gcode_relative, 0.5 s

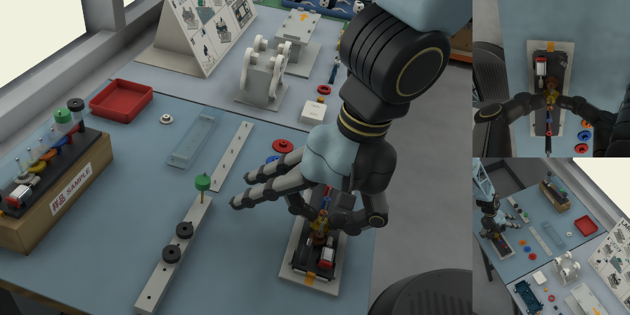R 538 168 40, 4 0 -100, 100 -6 4, 13, tips 0 -20 158, 30 125 157, 0 17 160, -30 122 160. Camera 595 589 502, 15 -74 -66, -96 -26 8

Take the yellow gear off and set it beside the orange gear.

G91 G1 X0.1 Y0.1 Z-0.3 A0.0 B0.0 C0.0 S1.3
M100 (thumb) 0.0 6.5 -0.1
M100 (middle) 0.0 -6.8 0.1
M100 (ring) 0.0 -1.0 0.9
